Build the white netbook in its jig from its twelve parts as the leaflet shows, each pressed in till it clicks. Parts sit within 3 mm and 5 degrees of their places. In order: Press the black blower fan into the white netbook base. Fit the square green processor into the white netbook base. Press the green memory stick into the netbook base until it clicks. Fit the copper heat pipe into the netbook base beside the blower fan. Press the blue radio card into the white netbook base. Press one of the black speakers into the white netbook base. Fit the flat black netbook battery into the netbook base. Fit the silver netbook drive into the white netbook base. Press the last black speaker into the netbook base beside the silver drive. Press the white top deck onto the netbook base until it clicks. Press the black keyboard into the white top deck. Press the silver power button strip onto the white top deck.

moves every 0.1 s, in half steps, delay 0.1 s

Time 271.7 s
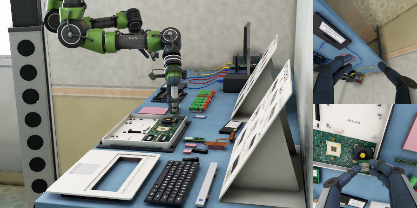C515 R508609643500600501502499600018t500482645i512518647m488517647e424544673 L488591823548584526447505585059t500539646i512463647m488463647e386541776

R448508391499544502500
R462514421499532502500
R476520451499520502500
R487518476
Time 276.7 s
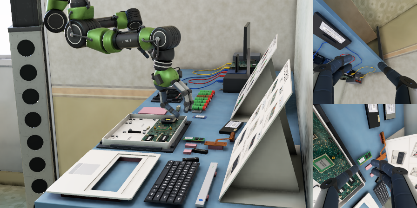C515 R517603613539587470563451440028t500477646i512522647m488522647e436544668 L488591823548584526447504585059t500539646i512463647m488463647e386541776

R532512472553600505500
R533514470552600515500
R530518470552598523500
R528522474548590527500
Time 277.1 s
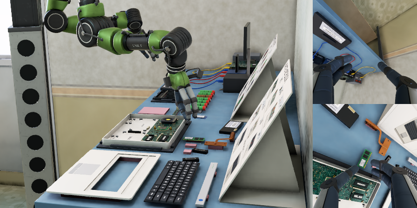C515 R522606608519596481518477404028t500477646i512522647m488522647e449541656 L488591823548584526447504585059t500539646i512463647m488463647e386541776

R522526477543580526500
R517530483533560520500
R509530489521540512500
R504524495510522506500
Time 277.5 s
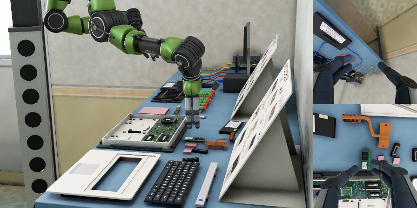C515 R526611605502600498481498402028t500477646i512522647m488522647e459536645 L489591822548584526447504585059t500539646i512463647m488463647e386541776

R500516500
hold
hold
hold
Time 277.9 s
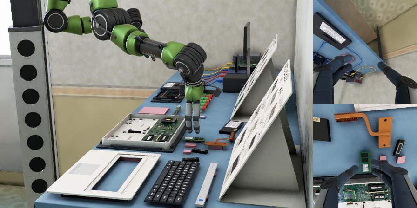C515 R526613605500600500477500403028t500477646i512522647m488522647e460535644 L488591823548584526447504585059t500539646i512463647m488463647e386541776

R496512499500500500500
R491526498500502500500
R491536498
R493534499500502500500t500505500i500496500m500495500
R496524499500502500500i500495500
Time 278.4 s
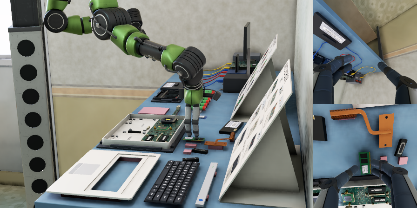C515 R525617604500600500476500403028t500477646i512522647m488522647e461534643 L488591823548584526447504585059t500539646i512463647m488463647e386541776

R497512500t500505500m500494500
Rt500505500i500495500m500494500
Rt500503500i500498500m500498500
Rt500505498i500497499m500496498
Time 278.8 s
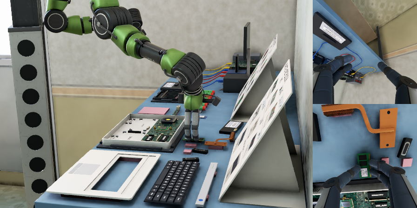C515 R525620604500600500476500403018t500482646i512517647m488517647e461534642 L488591823548584526447504585059t500539646i512463647m488463647e386541776

Rt500508497i500494498m500493498
Rt500509497i500493498m500492498
R499498502
R499486502m500494498
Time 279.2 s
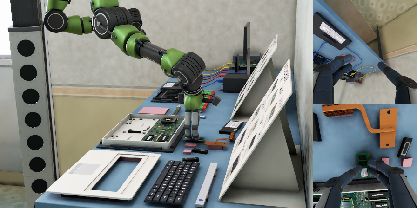C515 R525620604500600500476500403012t500485645i512515646m488515646e461534642 L488591823548584526447504585059t500539646i512463647m488463647e386541776

R497474503
R499466502
R497470500
R497478500
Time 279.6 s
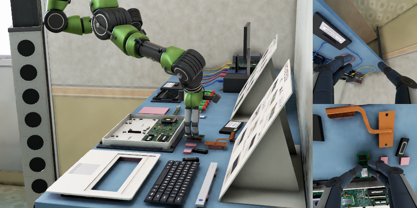C515 R525616604500600500476500403012t500486645i512515647m488515647e460535644 L488591823548584526447504585059t500539646i512463647m488463647e386541776

R497486500
hold
hold
hold
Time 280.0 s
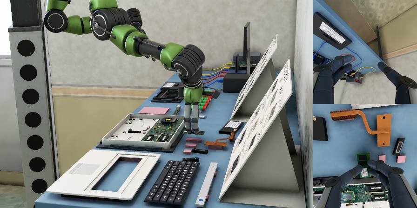C515 R525614604500600500476500403012t500486645i512515647m488515647e460535644 L488591823548584526447504585059t500539646i512463647m488463647e386541776

R492484501500516500500
R482472500500534500500
R466470500500558500500
R456478500500578500500
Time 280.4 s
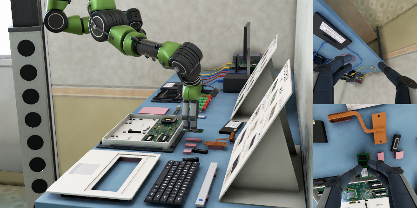C515 R523611604500600500461500408012t500486645i512515647m488515647e456537647 L489591822548584526447504585059t500539646i512463647m488463647e386541776

R449488502500590500500
R448494500498596499500
R448496500498598499500
R449498499498598499500
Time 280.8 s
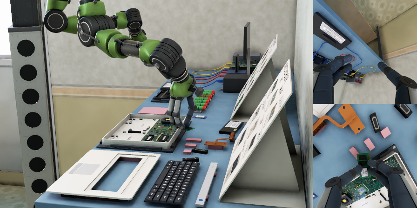C515 R515610604500600500420500440012t500486645i512515647m488515647e443542657 L488591823548584526447504585059t500539646i512463647m488463647e386541776

R449498499498598499500
R449500499500596500500
R452504498500592500500
R454508498500584500500
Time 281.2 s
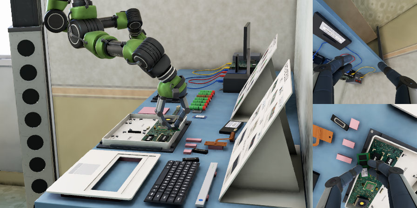C515 R507610603499600500400499492012t500486645i512515647m488515647e434544667 L488591823548584526447504585059t500539646i512463647m488463647e386542776

R464514499497564500500
R474516499497544500500
R487516500497524500500
R492514501500512500500
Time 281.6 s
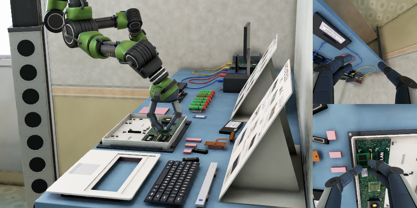C515 R502612603499600499403499522012t500486645i512515647m488515647e430545672 L488591823548584526447504585059t500539646i512463647m488463647e386541776

hold
R497504500
hold
hold
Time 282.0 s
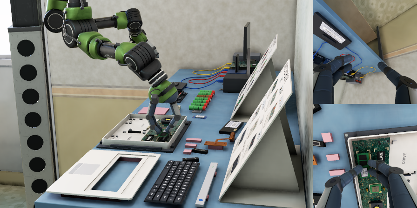C515 R501614603499600500403499524012t500486645i512515647m488515647e430545672 L488591823548584526447504585059t500539646i512463647m488463647e386541776

hold
R500506500t500508496i500493497m500492497
R500514500t500509496i500492497
R500520500
R498518499
Rt500505498i500495498m500495498
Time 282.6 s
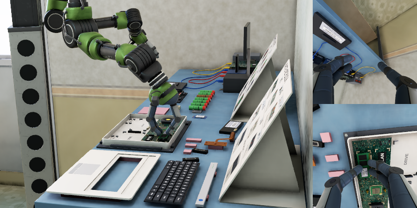C515 R502616603499600500403499524012t500486644i512515647m488515647e430545672 L488591823548584526447504585059t500539646i512463647m488463647e386541776

R497502500t500499500i500500499m500500499
R499490502t500494501i500504500m500504500
R499482502t500497501i500496500m500499500
R499482502m500501500
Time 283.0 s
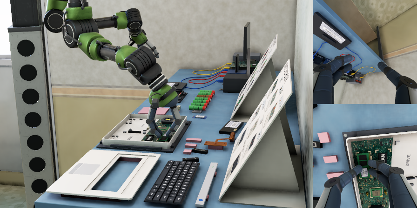C515 R502616603499600500403499524016t500483645i512516646m488516646e430545672 L488591823548584526447504585059t500539646i512463647m488463647e386541776

R497488500t500499500i500499500
Rt500503499i500499499m500498499
R497498500t500508497i500496498m500493498
Rt500511496i500493497m500491497
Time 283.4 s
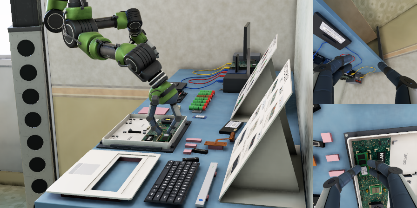C515 R502614603499600500403499524014t500483645i512513646m488515646e430545672 L488591823548584526447504585059t500539646i512463647m488463647e386541776

R499502502t500502501i500497501m500497501
R499506502t500499503i500499502m500499502
R499514502t500498503i500499502m500500502
R498518499t500502501i500496500m500497500
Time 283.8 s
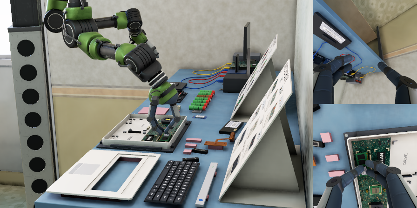C515 R502615603499600500403499524005t500488645i512510647m488510646e430545672 L488591823548584526447504585059t500539646i512463647m488463647e386541776

R498520499t500505500i500495500m500495500
R497522500i500496500
R495528503t500503501i500499500m500496500
R495536503t500501499i500497498m500499499
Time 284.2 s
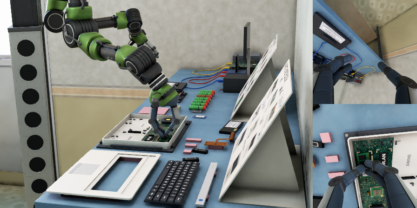C515 R502616602500600499403500524000t500492645i512508648m488507647e430544671 L488591823548584526447505585059t500539646i512463647m488463647e386541776

R495542503t500504498i500493497m500496498
Rt500508496i500490496m500493497
R495540503t500508497i500490496m500492497
hold
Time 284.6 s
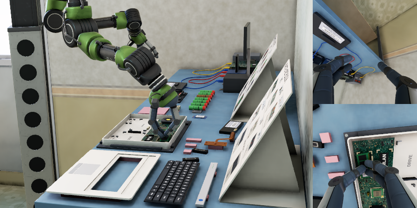C515 R502617602501600499403501524000t500496642i512506646m488505644e430544671 L488591823549584525447505585059t500539646i512463647m488463647e386541776

R499536502t500504499
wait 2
R499540502
R499546502
hold
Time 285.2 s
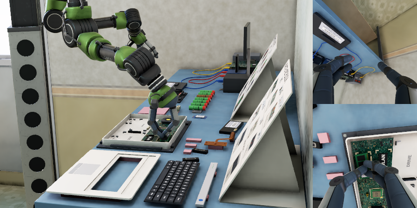C515 R501617602500600499403501524000t500497642i512506645m488504644e431544671 L488591823549584525447505585059t500539646i512463647m488463647e386541776

hold
R499546502503500503500
hold
hold
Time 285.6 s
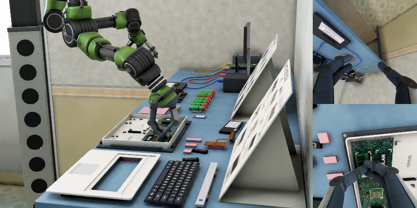C515 R501617602501600499403501524000t500497641i512506645m488504643e431544670 L487591823549584525447505585059t500539646i512463647m488463647e386541776

R500540503
R500534503
R500528503
R500522503
R499516502
